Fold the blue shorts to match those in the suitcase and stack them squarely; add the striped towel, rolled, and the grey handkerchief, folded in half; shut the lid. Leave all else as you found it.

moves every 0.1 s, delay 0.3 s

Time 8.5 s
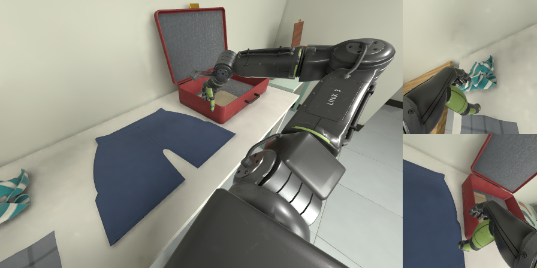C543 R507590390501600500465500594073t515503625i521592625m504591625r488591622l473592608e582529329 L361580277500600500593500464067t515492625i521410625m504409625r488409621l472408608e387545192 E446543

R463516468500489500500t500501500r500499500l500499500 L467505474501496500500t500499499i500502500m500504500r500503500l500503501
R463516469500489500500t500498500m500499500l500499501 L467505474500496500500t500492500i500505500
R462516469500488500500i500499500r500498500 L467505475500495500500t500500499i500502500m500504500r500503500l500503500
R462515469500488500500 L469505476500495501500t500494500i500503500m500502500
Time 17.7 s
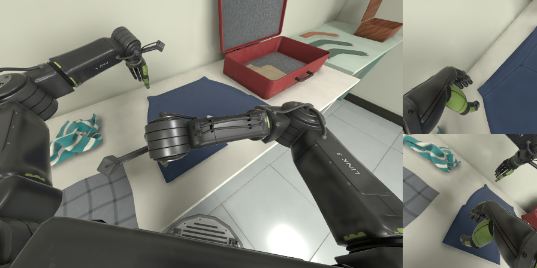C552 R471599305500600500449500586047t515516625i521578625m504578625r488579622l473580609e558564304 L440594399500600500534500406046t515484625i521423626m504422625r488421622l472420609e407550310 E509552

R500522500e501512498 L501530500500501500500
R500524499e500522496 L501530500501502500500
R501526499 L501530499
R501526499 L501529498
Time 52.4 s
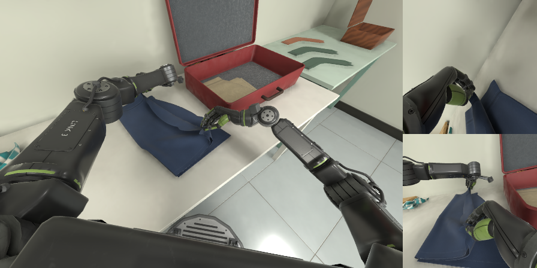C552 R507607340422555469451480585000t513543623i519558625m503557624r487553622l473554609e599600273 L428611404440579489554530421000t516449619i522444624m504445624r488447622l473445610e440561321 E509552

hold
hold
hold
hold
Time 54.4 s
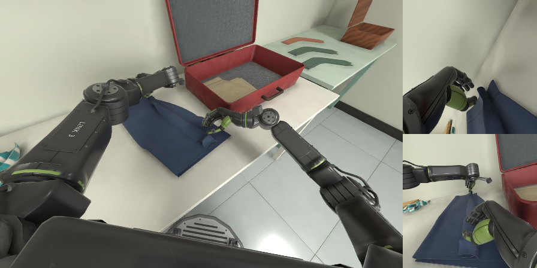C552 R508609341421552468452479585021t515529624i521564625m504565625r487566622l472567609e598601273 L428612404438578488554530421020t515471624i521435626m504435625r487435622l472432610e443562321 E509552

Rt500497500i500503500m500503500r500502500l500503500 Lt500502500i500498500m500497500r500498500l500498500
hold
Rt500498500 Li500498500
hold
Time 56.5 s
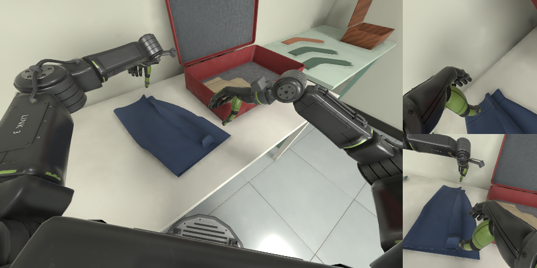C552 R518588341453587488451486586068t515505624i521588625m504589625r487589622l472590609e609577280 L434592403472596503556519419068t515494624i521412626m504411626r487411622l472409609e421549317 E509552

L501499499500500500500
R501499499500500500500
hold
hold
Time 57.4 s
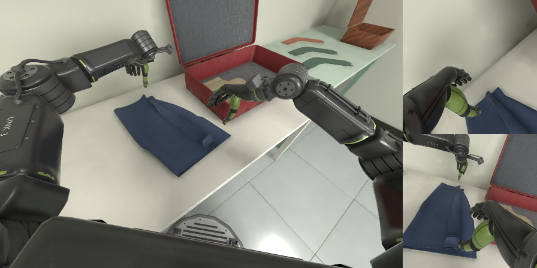C552 R517587341457590490451486586073t515503624i521591625m504591625r487591622l472593608e609574282 L433590401476597504556517419072t515497624i521409626m504409626r487409622l473411609e416548315 E509552

B505481543
B507478552
B508475561
B509472567
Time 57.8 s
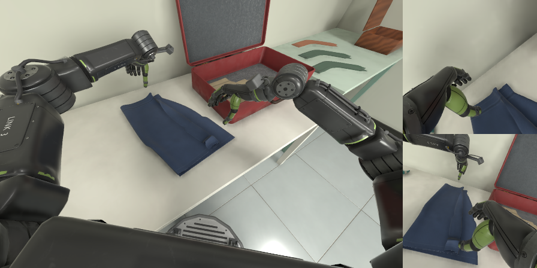C552 R518587341458590490451486586073t515503624i521591625m504591625r487591622l472593608e609574280 L434591401476597504556517419072t515497624i521409626m504409626r487409622l473411609e417548316 E509552

B510469573
B511468575
B511468578
B511468578
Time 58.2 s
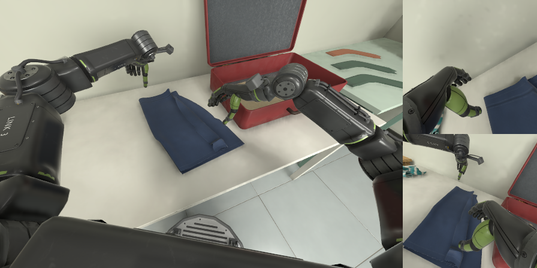C552 R517587341457590490451486586073t515503624i521591625m504591625r487591622l472593608e609574282 L433591402476597504556517419072t515497624i521409626m504409626r487409622l473411609e416548315 E509552

B511468577
B510469573
B509471569
B508474563
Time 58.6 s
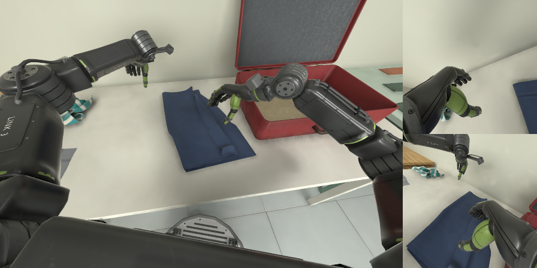C552 R517587341457590490451486586073t515503624i521591625m504591625r487591622l472593608e609574282 L433591402476597504556517419072t515497624i521409626m504409626r487409622l473411609e416548315 E509552

B507477555
B506481546
B505485535
B503490525
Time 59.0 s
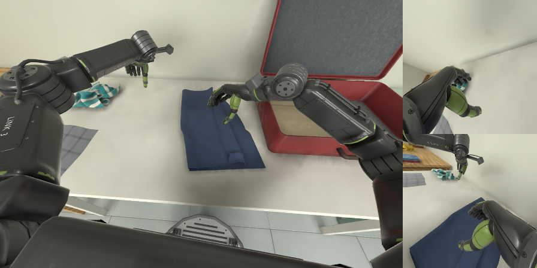C552 R517587341457590490451486586073t515503624i521591625m504591625r487591622l472593608e609574282 L433590401476597504556517419072t515497624i521409626m504409626r487409622l473411609e416548315 E509552

B502494514
hold
hold
hold
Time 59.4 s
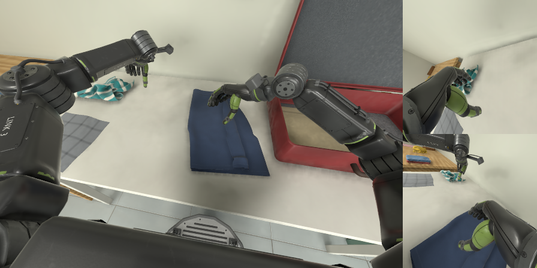C552 R517587341457590490451486586073t515503624i521591625m504591625r487591622l472593608e608574282 L433590401476597504556517419072t515497624i521409626m504409626r487409622l473411609e415548315 E509552

hold
hold
E499500
E486500
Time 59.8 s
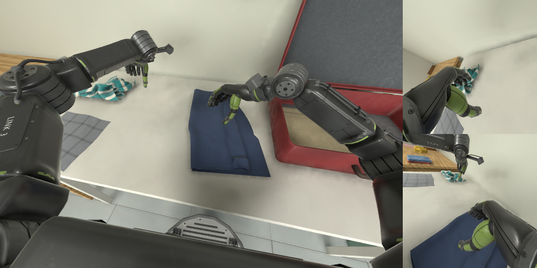C552 R517587341457590490451486586073t515503624i521591625m504591625r487591622l472593608e609574282 L433590401476597504556517419072t515497624i521409626m504409626r487409622l473411609e416548315 E509552

E464500
E445500
E445500
hold
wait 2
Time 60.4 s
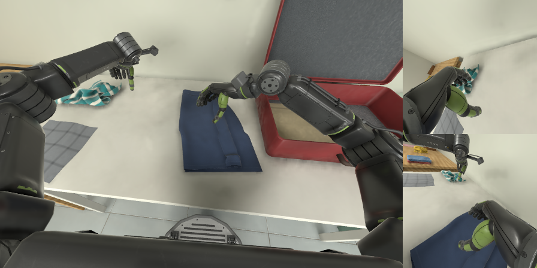C552 R500587342459590484438486578073t515503624i521591625m504591625r487591622l472593608e600574298 L408591389476597500568517428072t515497624i521409626m504409626r487409622l473411609e404548301 E500552

hold
hold
hold
hold
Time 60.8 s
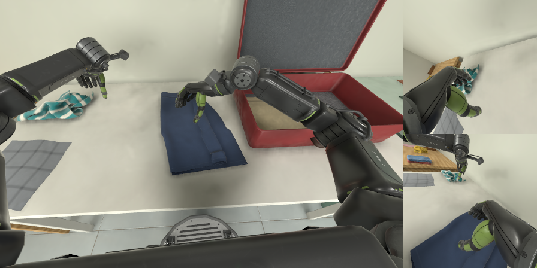C552 R490587341461590480431486572073t515503624i521591625m504591625r487591622l472593608e593574306 L394591380476597498574517435072t515497624i521409626m504409626r487409622l473411609e398548292 E494552

R502499495501502498500t500501500i500499500m500499500r500499500l500499500
R504499492502504495500t500502500r500497500l500498501
R506500488504507491500t500507500i499496500m500498500
R507501485505508489500t500503500m500496500r500497500l500498501
R508502484506509488500t500510500i500494500
R509503485505509488500t500501500i500498500m500496500r500497500l500497500
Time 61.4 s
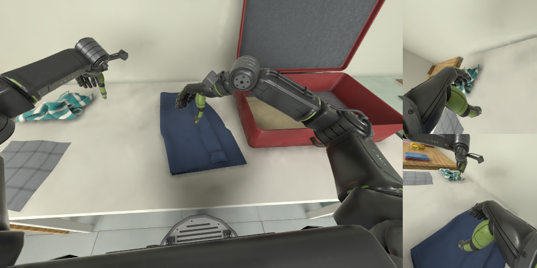C552 R491587340464591482433488573071t515504624i521590625m504590625r487590622l472592608e593572306 L394591380476597498574517435072t515497624i521409626m504409626r487409622l473411609e398548291 E494552

R509504485505509489500t500506500i500497500m500498500
R508505485505509488500t500499500i500499500m500500501r500497500l500497500
R508506486506510488500t500504500i500497500m500499500
R509507486506509488500t500499500i500499500m501500500r500497500l500497500
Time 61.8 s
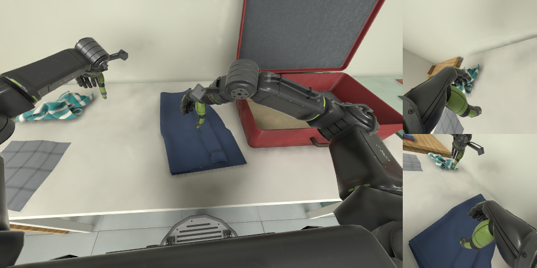C552 R495588334478597494442492581059t515512624i521585625m504586625r487587622l472589609e593568308 L394590380476597498574517435072t515497624i521409626m504409626r487409622l473411609e398548292 E494552

R509508486505509488500t500505500i500497500m500498500
R509509487505509488500t500501500m500495500r500497500l500498500
R509510487505509488500t500505500i500497500m500498500e479493508
R509510488505508487500t501512498i500493499m500497499r500497500l500498500e481486509
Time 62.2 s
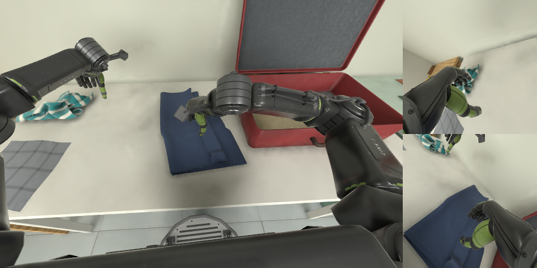C552 R500592328498600505455494589055t515513624i521582625m504585625r487583622l472584609e586564312 L394591380476597498574517435072t515497624i521409626m504409626r487409622l473411609e398548292 E494552

R510512488504506486500t500502500i500499500m500499500l500498500e480480508
R510515488503504485500t500506499i500496500m500496500r500497500l500497500e480482507
R510519489503502484500t499494501i500501501e478484506
R510522489503502484500t500496500i500499500m500496500r500498500l500497500e474487505
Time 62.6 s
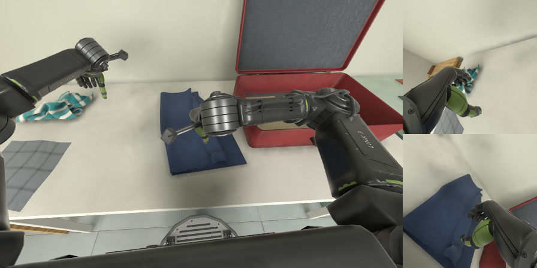C552 R503596324514598511465495593045t515520624i521578625m504582625r487580622l472583609e579561315 L394591380476597498574517435072t515497624i521409626m504409626r487409622l473411609e398548292 E494552

R510524489503503485500e474487505
R510525490503503485500t500499500m500501500r500498500e471486504
R509521492502502488500t500505500i500497500m500501500e475489502
R507515494501502491500t500500501i501500500e480490501
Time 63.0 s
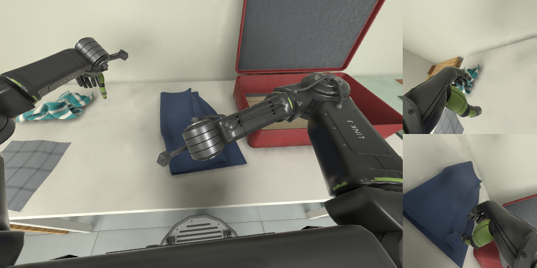C552 R509604319537592515468498595043t515519624i521576626m504577625r487578622l472579609e570554318 L394590380476597498574517435072t515497624i521409626m504409626r487409622l473411609e398548292 E494552

R505508497t500506500i500497500m500497500e487494499
Rt500498500i500501500m500498500
R501499499500500500500
Rt500497500
